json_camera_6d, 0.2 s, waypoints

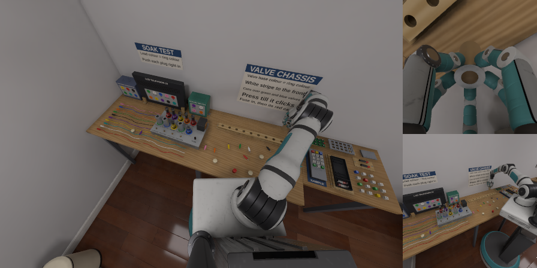R 645 -78 995, 0 54 84, 32 -80 51, 33, tips 0 -23 146, 22 -7 146, 15 20 146, -15 21 146, -24 -8 146. Base. Camera 913, 0 -55 -84
{"arm": {"position": [0.645, -0.078, 0.995], "rotation": [-0.947, -0.271, 0.175, 0.323, -0.797, 0.511], "gripper": 0.033, "thumb": [0.000, -0.023, 0.146], "index": [0.022, -0.007, 0.146], "middle": [0.015, 0.020, 0.146], "ring": [-0.015, 0.021, 0.146], "little": [-0.024, -0.008, 0.146]}, "base": [0.000, 0.000, 0.000]}

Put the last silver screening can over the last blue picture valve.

{"arm": {"position": [0.600, -0.091, 0.970], "rotation": [-0.952, -0.257, 0.165, 0.305, -0.801, 0.515], "gripper": 0.019, "thumb": [0.000, -0.005, 0.135], "index": [-0.003, 0.001, 0.130], "middle": [-0.002, -0.002, 0.129], "ring": [0.001, -0.002, 0.130], "little": [0.004, 0.002, 0.129]}, "base": [0.000, 0.000, 0.000]}
